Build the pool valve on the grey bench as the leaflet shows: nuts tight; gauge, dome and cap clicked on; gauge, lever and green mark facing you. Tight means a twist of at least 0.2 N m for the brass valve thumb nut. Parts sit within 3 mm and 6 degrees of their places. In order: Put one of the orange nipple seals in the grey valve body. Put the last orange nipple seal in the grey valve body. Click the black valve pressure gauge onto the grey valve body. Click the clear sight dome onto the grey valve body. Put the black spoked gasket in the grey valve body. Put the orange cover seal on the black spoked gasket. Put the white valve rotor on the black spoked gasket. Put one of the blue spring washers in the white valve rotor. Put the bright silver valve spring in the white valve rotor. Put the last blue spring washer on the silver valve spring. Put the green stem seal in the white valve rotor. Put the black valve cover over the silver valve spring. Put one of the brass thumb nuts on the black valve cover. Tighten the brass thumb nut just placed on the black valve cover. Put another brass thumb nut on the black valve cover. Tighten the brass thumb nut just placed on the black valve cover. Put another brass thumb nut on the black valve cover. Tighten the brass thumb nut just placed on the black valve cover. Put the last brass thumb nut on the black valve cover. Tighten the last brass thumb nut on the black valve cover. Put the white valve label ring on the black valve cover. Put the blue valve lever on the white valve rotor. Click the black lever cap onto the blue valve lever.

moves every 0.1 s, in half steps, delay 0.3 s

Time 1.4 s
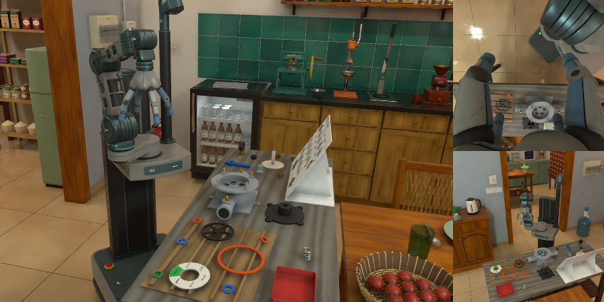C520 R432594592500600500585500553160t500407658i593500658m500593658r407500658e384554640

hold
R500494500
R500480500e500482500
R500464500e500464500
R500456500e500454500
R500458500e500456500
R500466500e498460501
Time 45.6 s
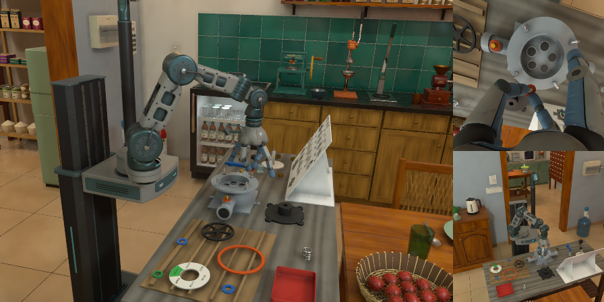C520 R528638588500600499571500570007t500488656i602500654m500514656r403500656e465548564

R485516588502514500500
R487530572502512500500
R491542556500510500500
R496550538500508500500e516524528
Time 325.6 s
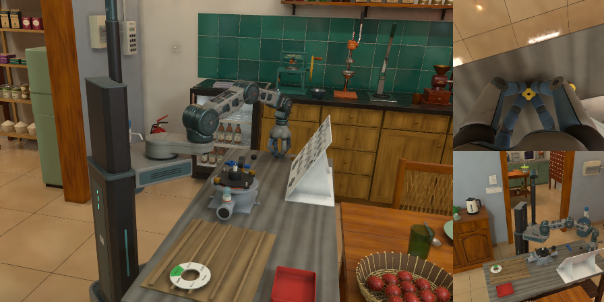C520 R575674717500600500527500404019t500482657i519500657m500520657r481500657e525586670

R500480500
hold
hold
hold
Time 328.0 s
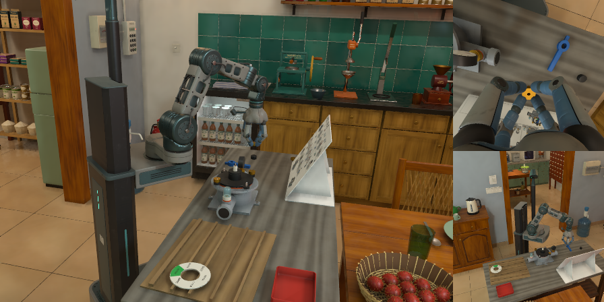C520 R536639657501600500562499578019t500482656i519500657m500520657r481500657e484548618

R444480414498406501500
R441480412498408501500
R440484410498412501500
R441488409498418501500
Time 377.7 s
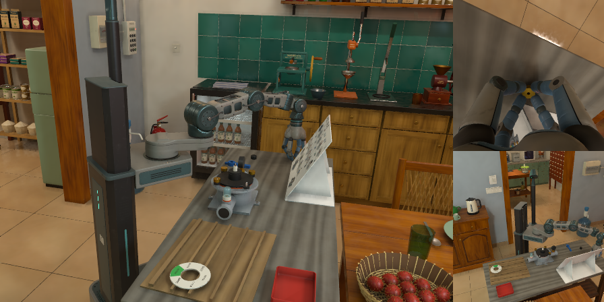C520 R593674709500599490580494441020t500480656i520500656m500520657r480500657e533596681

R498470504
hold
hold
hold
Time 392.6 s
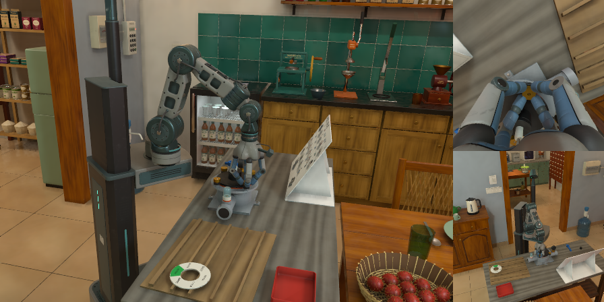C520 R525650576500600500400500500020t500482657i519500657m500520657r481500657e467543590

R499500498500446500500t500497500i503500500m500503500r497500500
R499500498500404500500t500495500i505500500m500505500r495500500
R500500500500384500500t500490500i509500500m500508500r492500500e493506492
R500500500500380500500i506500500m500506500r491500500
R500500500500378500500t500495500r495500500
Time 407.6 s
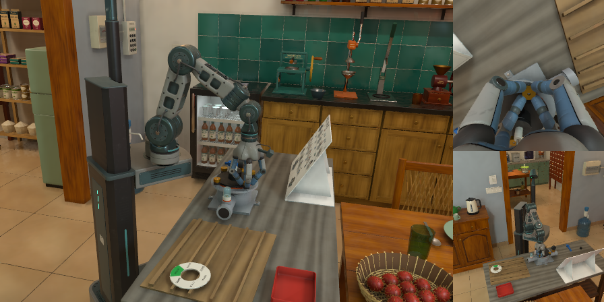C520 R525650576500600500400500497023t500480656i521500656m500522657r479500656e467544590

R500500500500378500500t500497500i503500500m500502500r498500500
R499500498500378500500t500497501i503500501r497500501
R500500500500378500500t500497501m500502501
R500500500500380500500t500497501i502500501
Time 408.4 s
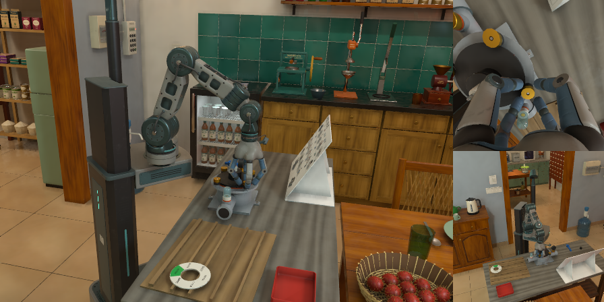C520 R525650576500600500513500401037t500472657i528500657m500528657r473500657e466545589

R499500498501380502500
R502500499501378502500
R501500502500378500500
R498500501500380500500
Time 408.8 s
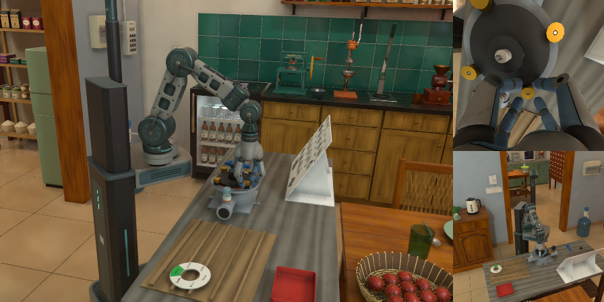C520 R525650576500600500585500448039t500471657i529500657m500529658r471500658e466546588

R498500501500380500500
R500500500500380500500e495506499
R500500500500378500500
R500498500500378500500
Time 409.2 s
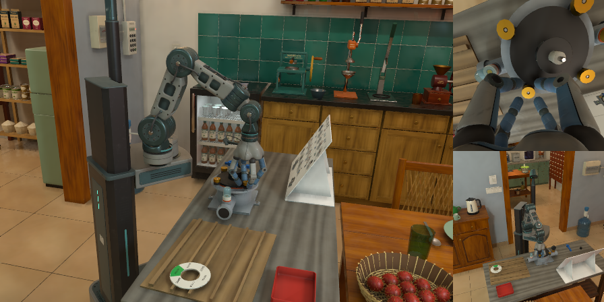C520 R525650576500600500597500524039t500471657i529500657m500529658r471500658e466546588

R503500501499380498500
R501500502499380498500
R498500501500378500500
R500500500500378500500
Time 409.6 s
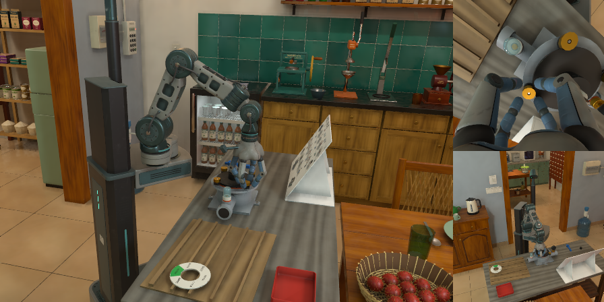C520 R525650576499600500532500595039t500471657i529500657m500529658r471500658e465546588

R500500500500380500500e495506499
R500498500499388498500
R500498500499428498500
hold
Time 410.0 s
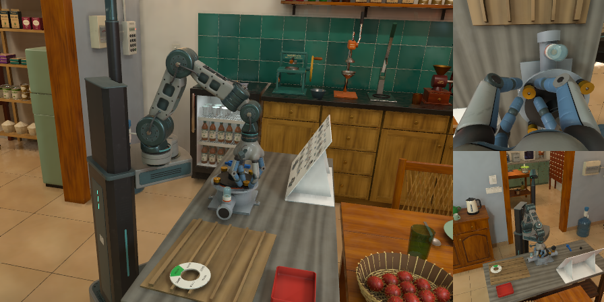C520 R525650576500600500447500585039t500471657i529500657m500529658r471500658e465546588

R500502500500496500500
hold
hold
Rt500512500i488500500m500488500r512500500
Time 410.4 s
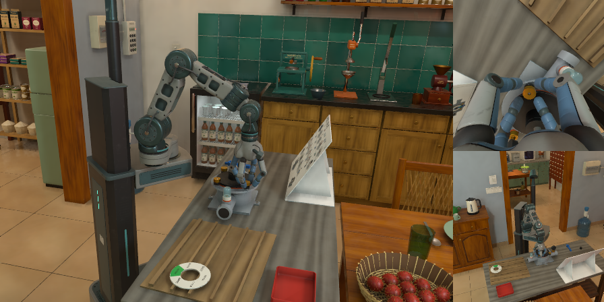C520 R525650576500600500411501545039t500471657i529500657m500529658r471500658e464547588

hold
Rt500504500i497500500m500497499r503500499
R500500500500510500500t500502498i495500497m500493497r506500497
R500500500500550500500t500505496i489500494m500488493r511500494
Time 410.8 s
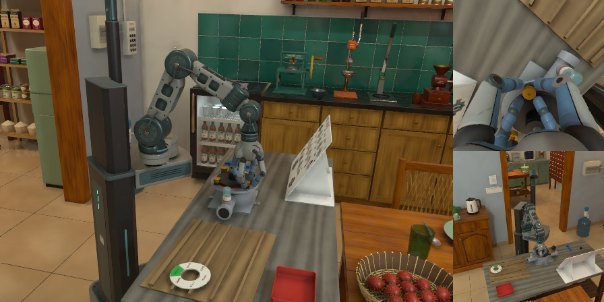C520 R525650576501600500411501545029t500476658i525500658m500524658r476500658e464547588

R500500500500594500500t500508495i485500492m500484492r515500492
R502498499500618500500i487500494r514500493
R502498499500622500500t500506497
R502498499500622500500e502502499
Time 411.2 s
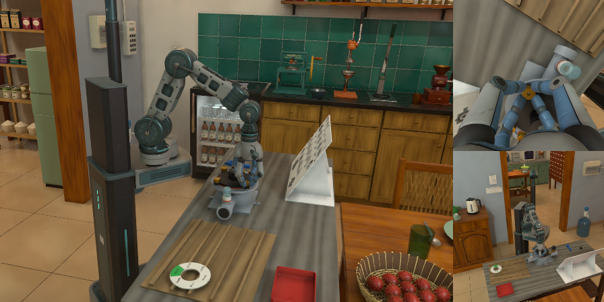C520 R525650576500600500424501565021t500480656i520500656m500520657r480500657e465547588

R502498499500622500500
R502498499500622500500
R502498499500622500500
R502498499500622500500
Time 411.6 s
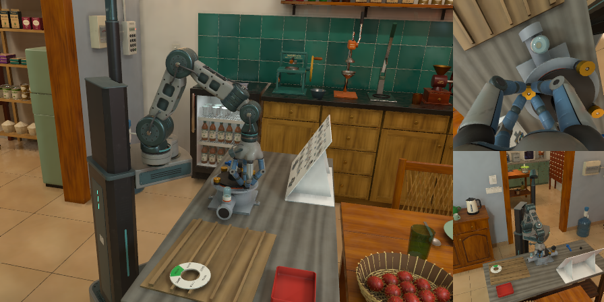C520 R525650576500600500492500600020t500481655i520500656m500520657r481500656e465546588

R502498499500622500500e499502498
R502498499500622500500
R502498499500622500500
R502500499500622500500
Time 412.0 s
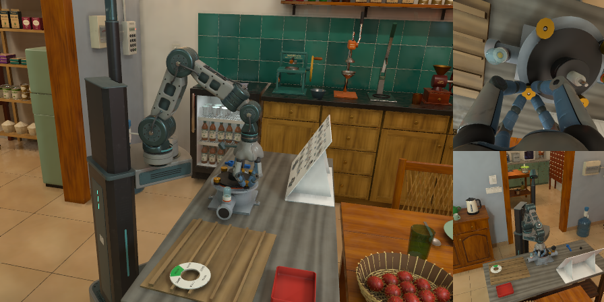C520 R525650576499600500580501560020t500481656i520500656m500520656r481500656e466546589

R502500499500622500500
R502498499500622500500e497500499
R502500499500622500500
R502500499499620498500
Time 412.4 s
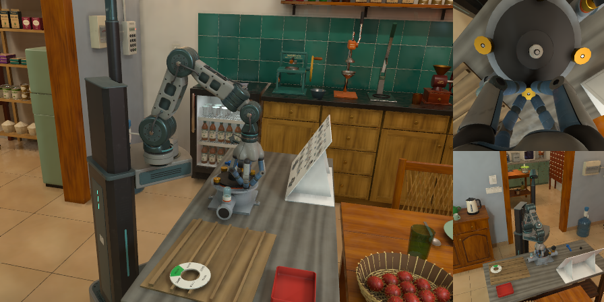C520 R525650576499600500597501475020t500480656i520500656m500520656r481500656e466546588

R502500499499622498500
R502500499500622500500
R501500497500622500500e499500498
R501500497500622500500
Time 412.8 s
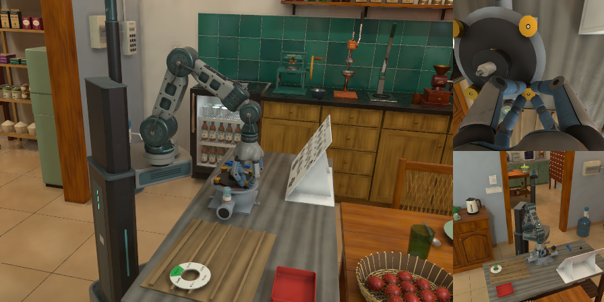C520 R525650576500600500551500414020t500480656i520500656m500520656r481500656e466545589

R501500497499622498500
R501500497500622500500
R499500498500622500500
R499500498500622500500e500500500
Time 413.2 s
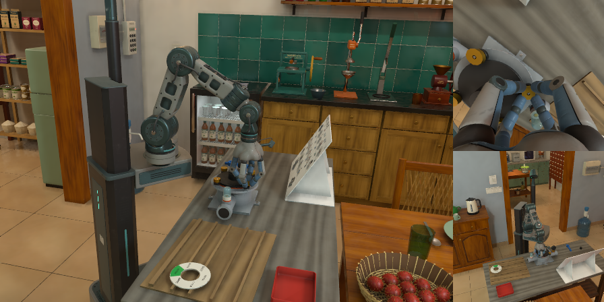C520 R525650576500600500454501411020t500480656i519500656m500520656r481500656e466545589

R499500498498614501500
R499500498500572500500
R501500497500528500500
hold
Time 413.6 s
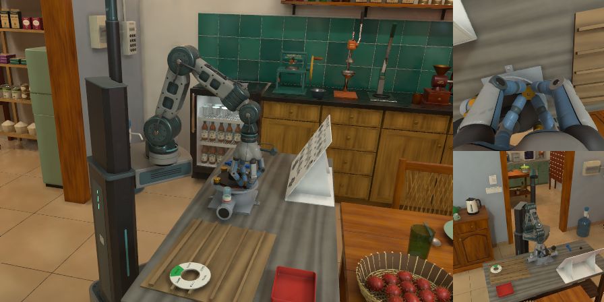C520 R525650576500600500402500479020t500480656i519500656m500520656r480500656e467544589

hold
R500500500500496500500t500505498i491499496m500490496r511499495
R499500498500486500500t500501500i497500499m500497499r504500499
R499500498500446500500t500499500i501500500m500501500r499500500
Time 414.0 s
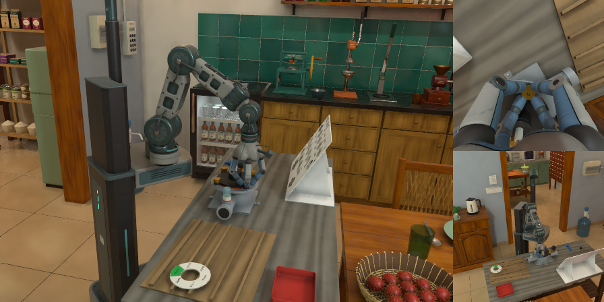C520 R525650576500600500400500502020t500481656i519500656m500520656r480500656e467544590

R499500498500404500500t500497500i503500500m500503500r497500500
R499502498500382500500t500495500i505500500m500505500r495500500
R500500500500378500500t500493501i508500500m500507500r493500500
R500500500500378500500t500492501i506500501r493500500e495506496
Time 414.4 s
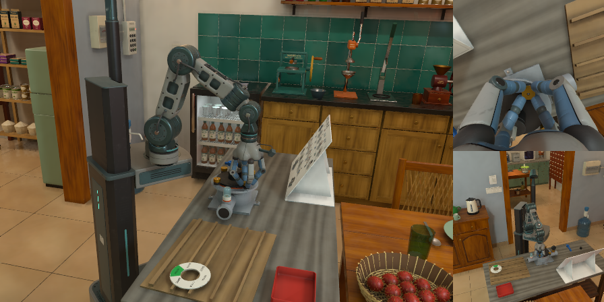C520 R525650576501600500401501485022t500480656i520500657m500521657r479500657e467544589

R500500500500378500500t500496501i504500501r496500500
R500500500500378500500
R501500502500378500500i501500500
R501500502500380500500i501500500
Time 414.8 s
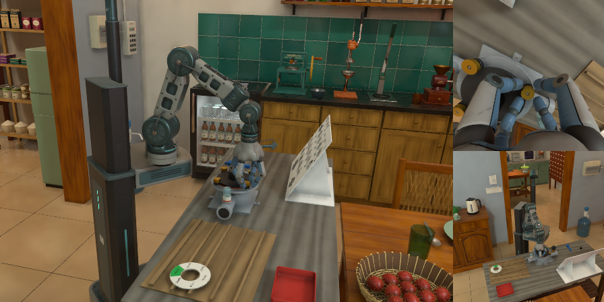C520 R525650576500600500458500409037t500471657i527500657m500528657r472500657e466545589

R500500500500380500500
R500500500500378500500
R500500500500378500500e495506496
R500500500500380500500
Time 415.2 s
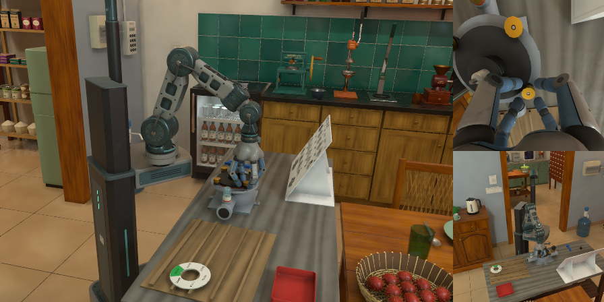C520 R525650576500600500544500410039t500471657i528500657m500528657r471500657e466545589

R500500500500380500500
R501500502500378500500
R500500500500378500500
R497500499500380500500
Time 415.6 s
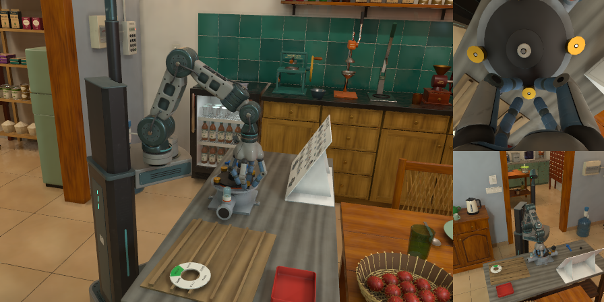C520 R525650576500600500598500478039t500471657i529500657m500528657r471500657e466546588

R500500500500380500500e496506498
R500500500498380501500
R498500501498378501500
R501500502500378500500
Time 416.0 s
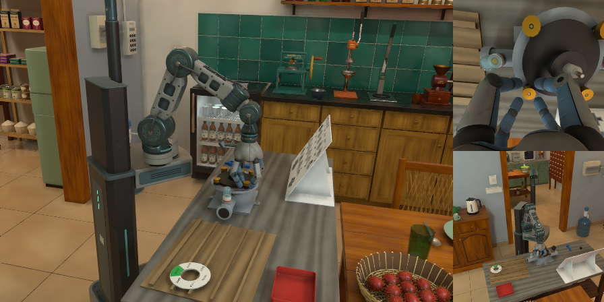C520 R525650576500600500578500563039t500471657i529500657m500528657r471500657e466546588

R503500501500380500500
R500498500500380500500
R500500500500378500500e495506499
R500500500500378500500
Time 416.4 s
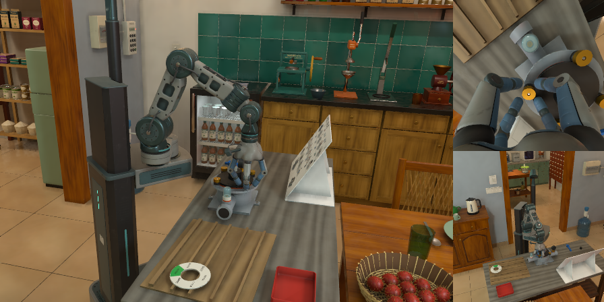C520 R525650576500600500500500600039t500471657i529500657m500528657r471500657e465546588

R497500499500388500500
R501500502499430498500
R501500502499474498500
R500498500500496500500
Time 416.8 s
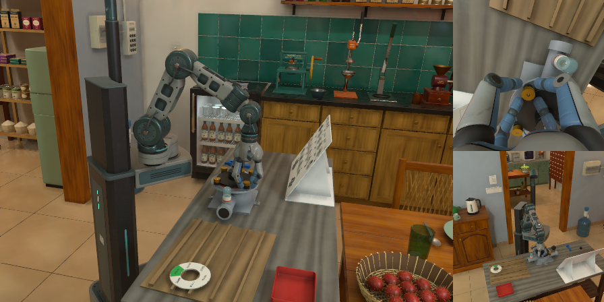C520 R525650576500600500423500563039t500471657i529500657m500528657r471500657e465547588

hold
R500500500
hold
hold
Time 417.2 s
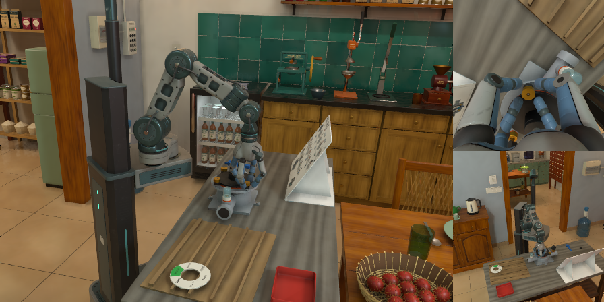C520 R525650576500600499411500545039t500471657i529500657m500528657r471500657e465547588

R500502500
hold
hold
hold
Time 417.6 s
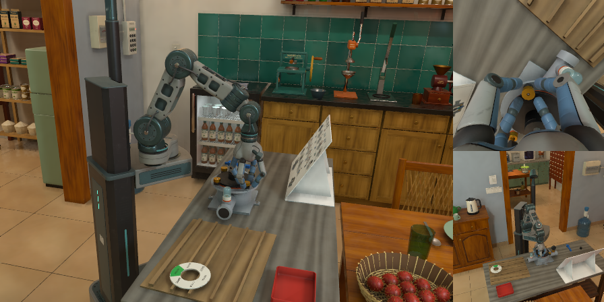C520 R525650576500600499411500546039t500471657i529500657m500528657r471500657e465547588

Rt500511500i488500500m500489500r511500500
hold
Rt500508500i492500500m500492500r508500500
R498500501500508500500t500506497i490500495m500491496r510500496
R498500501500548500500t500514492i478500487m500478487r522500487
R500500500500592500500t500519488i471500481m500470481r530500481
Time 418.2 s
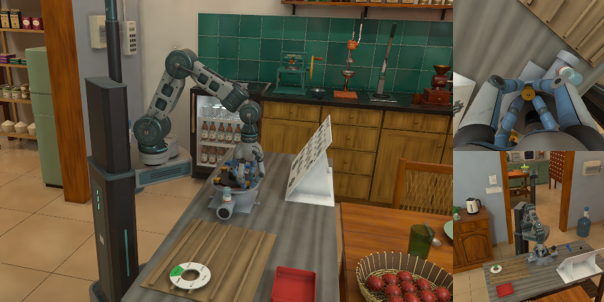C520 R525651576500600499411500546025t500478657i522500658m500522657r477500657e465547588

R500498500500614500500t500517491i475500485m500474485r526500484
R500498500500618500500t500518490i472500482m500471482r529500482e500500500
R500496500500618500500t500520488i469500479m500468479r532500479
R500496500500618500500t500521487i467500477m500467477r534500477
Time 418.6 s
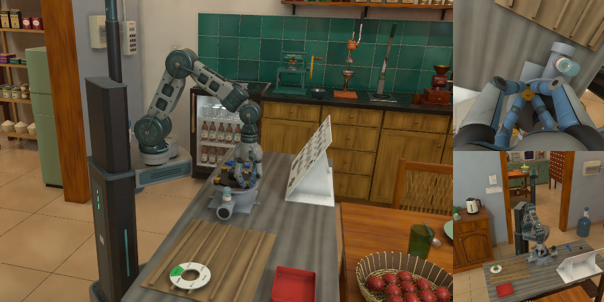C520 R525651576500600500431500573019t500481656i518500656m500519656r480500657e465547588

R502496499500618500500
R502496499500618500500e499502498
R502496499500618500500
R502496499500618500500
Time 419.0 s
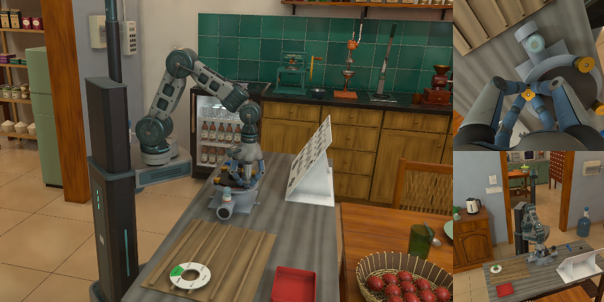C520 R525651576500600500511500599018t500482656i518500656m500519656r481500656e465546588

R502496499500618500500
R502496499500618500500
R501496497500618500500
R501496497500618500500e497502499
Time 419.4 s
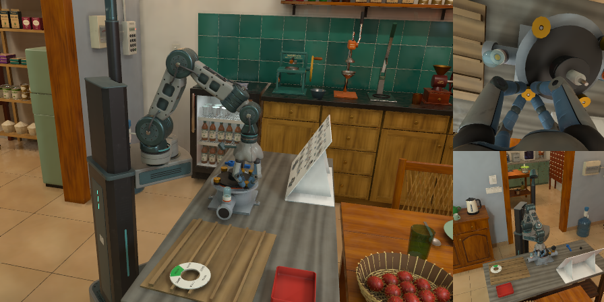C520 R525651576500600500583500556018t500482656i518500656m500519656r481500656e466546588

R501494497500618500500
R499494498500618500500
R499496498500620500500
R499494498500618500500
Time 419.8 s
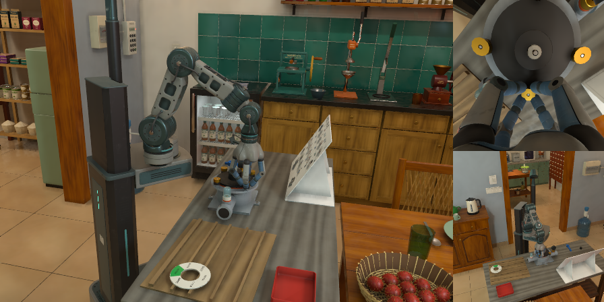C520 R525651576500600500596500473018t500481656i518500656m500519656r481500656e466546588

R499494498500618500500
R500494500500618500500e497500499
R500494500500618500500
R500494500500618500500t500519489i470500480m500470480r531500479
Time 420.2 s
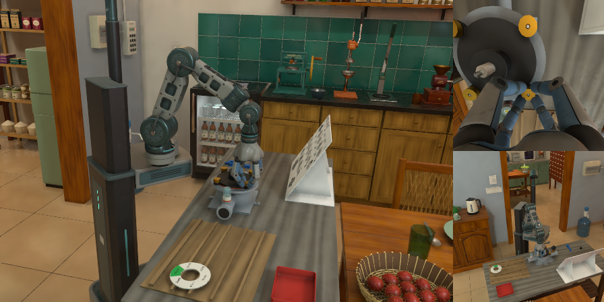C520 R525651576500600500542500409018t500481656i518500656m500519656r481500656e466545589

R500494500500620500500t500520489i469500479m500469479r532500478
R500494500499620498500t500521488i467500477m500467477r534500476
R500494500499620498500e497498502
R500494500500612500500
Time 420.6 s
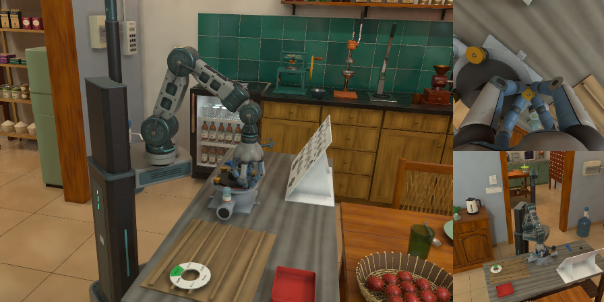C520 R525651576500600500458500409018t500481656i518500656m500519656r481500656e467545589

R500494500500574500500
hold
hold
hold
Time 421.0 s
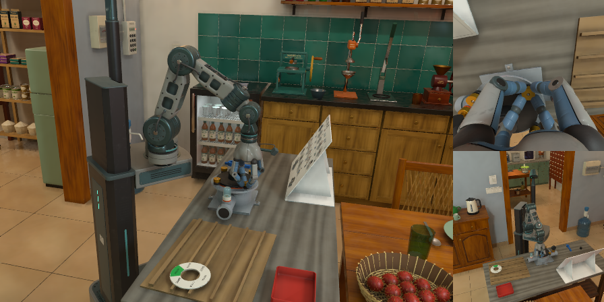C520 R525651576500600500408500462019t500481656i518500656m500519656r481500656e467544589

R500496500500504500500t500511495i482500490m500482490r519500490
R500496500500502500500t500499500i501500500m500500501r499500500
Rt500498500i502500500m500502500r498500500
R500496500t500496500i504500500m500504500r496500500
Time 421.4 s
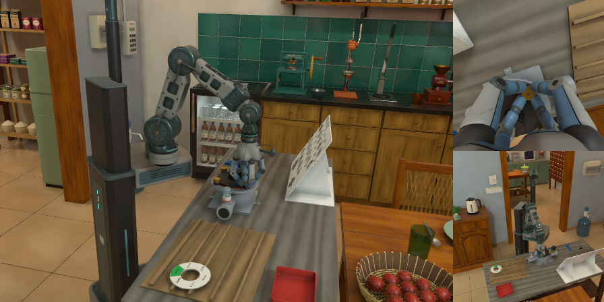C520 R525651576500600500402500481019t500481656i519500656m500519656r480500656e467544590

Rt500494500i507500500m500506499r495500500
Rt500493501i507500501m500507500r494500500
Rt500495501m500505500
hold
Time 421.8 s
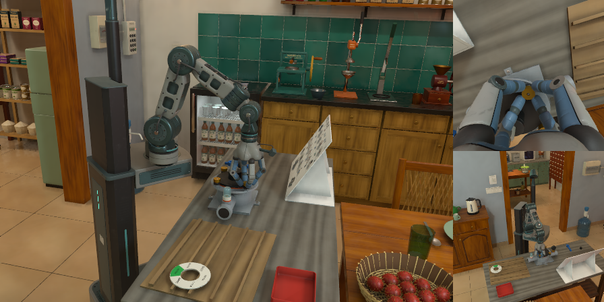C520 R525650576500600500402500481025t500478656i521500657m500522657r477500657e467544590

Rr499500500
R500492500t500488500i513500500m500512501r488500500
R500478500t500476500i524500500m500524501r476500500
R497462495500496500500t500466500i535500499m500534500r466500500
R493452484500492500500t500468500i533500500m500533500r467500500
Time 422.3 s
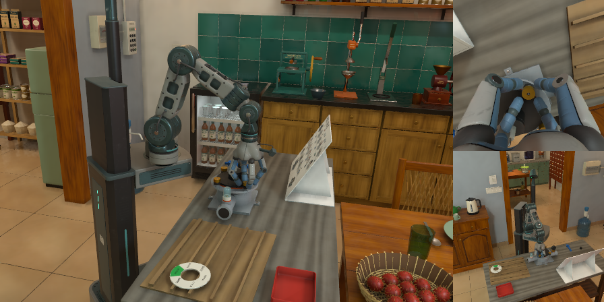C520 R525650576500600500402500482038t500472657i528500658m500528657r471500657e467544590

R487452466500488500500
R480462451500486500500r487500500
R473476435500482500500
R466488420500476500500
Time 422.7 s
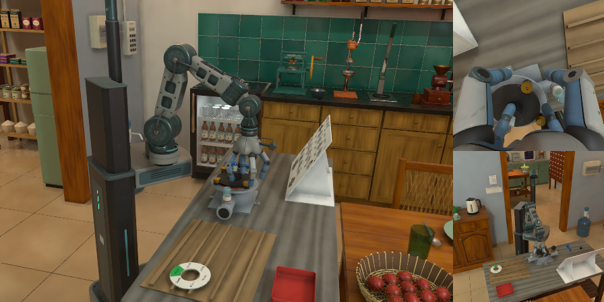C520 R524643574501600500402500479100t500440658i558500658m500558658r442500658e463543590

R462500409500474500500
R459510403498470501500e490512464
R459518403498468501500
R457522404500466500500
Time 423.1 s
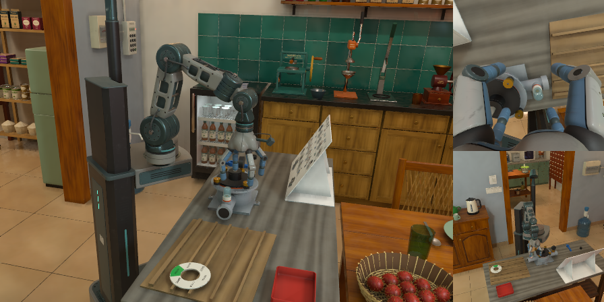C520 R520637564501600500405501468121t500430658i569500658m500570658r430500658e458542587

R460524405500466500500
R461526407498464501500
R461526407498464501500
R461526407497464499500
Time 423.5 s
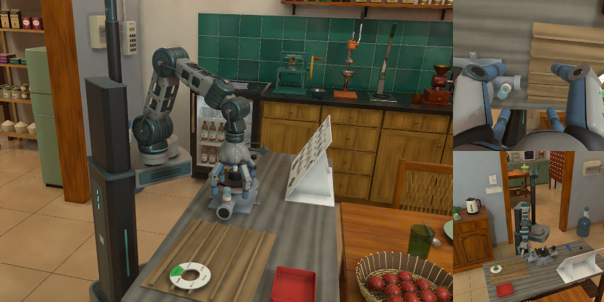C520 R510640541500600501417501445121t500430658i570500658m500570658r429500658e457545579

R461528407499464498500
R461528407500466500500
R460528405498466501500
R460528405497466499500
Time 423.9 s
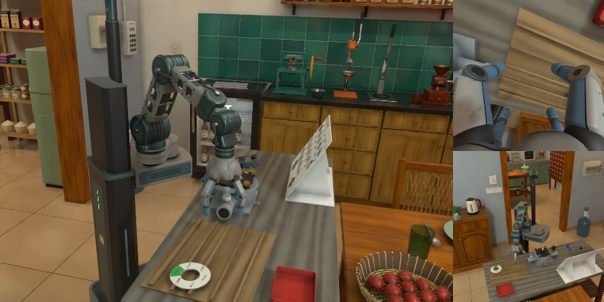C520 R503645523500600501432500427121t500430658i570500658m500570658r429500658e457550569

R461528407497468499500
R461528407497472499500
R463530410498474501500
R466530415498478501500
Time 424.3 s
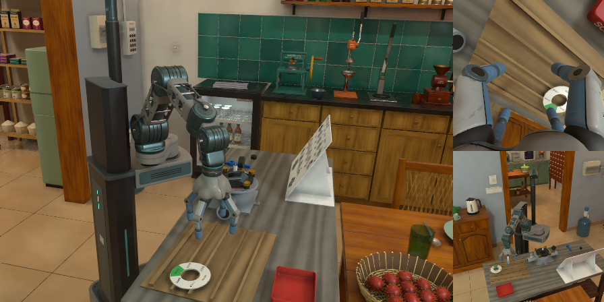C520 R493652500500600501456501410121t500430658i570500658m500570658r429500658e458558556

R470528427497484499500
R478526443497488499500
R484522461
R494518478498498501500
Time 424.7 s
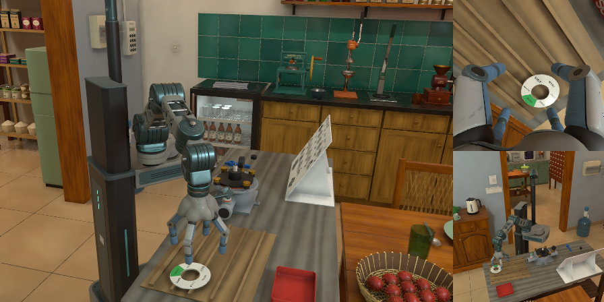C520 R484658481500600501474501403121t500430658i570500658m500570658r429500658e457570543

R498510489
R501504497
hold
hold
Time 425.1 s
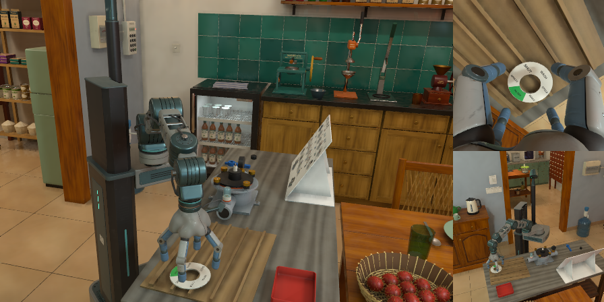C520 R481663472500600501480500402121t500430658i570500658m500570658r429500658e457578537

hold
hold
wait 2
R501500502
Re495506499
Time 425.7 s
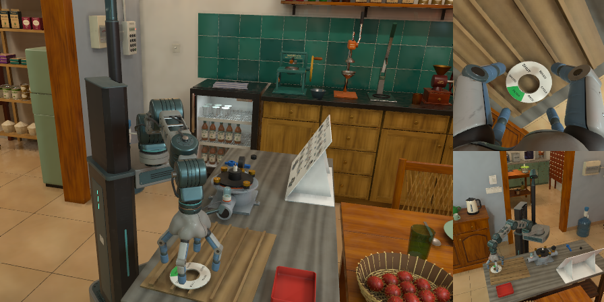C520 R481664472500600500479500402121t500430658i570500658m500570658r429500658e458579537

hold
hold
hold
R502512499
R499524498
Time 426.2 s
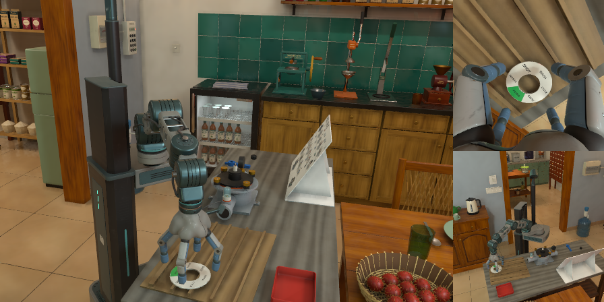C520 R481664472500600500480500402121t500430658i570500658m500570658r429500658e457579537

R499534498
R500536500
R500530500
R500518500
